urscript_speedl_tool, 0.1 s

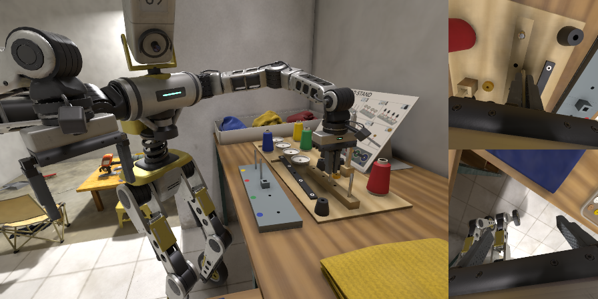R -232 170 304, 0 100 0, -61 0 -79, 110. L 299 313 578, 0 100 0, -99 0 -14, 7. Base. Camera 1208, -3 35 93, 100 9 0

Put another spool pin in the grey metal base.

speedl(in_tool([0.000, 0.000, 0.000, 0.00, 0.00, 0.00]), a=5) # right
rq_move(0) # right
speedl(in_tool([-0.026, 0.231, 0.026, -0.01, 0.00, 0.04]), a=5) # left
rq_move(255) # left
set_base([0.000, 0.000, 0.00])
